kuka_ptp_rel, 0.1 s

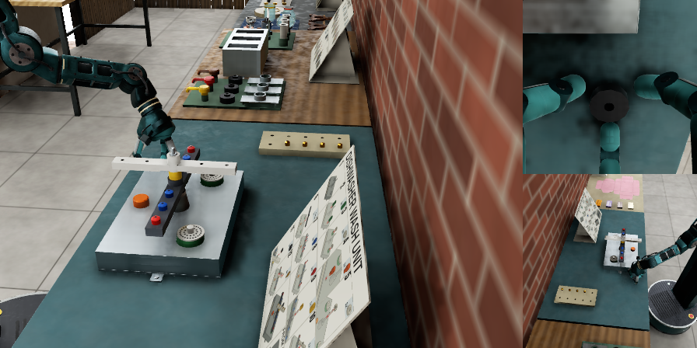R joints -2 14 61 -40 -58 -105, 476 -46 817, 0 0 -100, -56 83 0, 48, tips 0 -32 152, 28 16 152, -28 16 152. Torso joints 840. Base. Camera 292 -1340 1504, 30 82 -49, 94 -35 0

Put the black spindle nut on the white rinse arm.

PTP_REL {A1 -0.01, A2 -0.05, A3 0.09, A4 0.01, A5 -0.03, A6 -0.02}
GRIP(44.6)
SET_thumb({thumb_x 0.0, thumb_y 3.5, thumb_z 0.0})
SET_index({index_x -1.9, index_y -1.1, index_z -0.1})
SET_middle({middle_x 1.9, middle_y -1.1, middle_z -0.1})
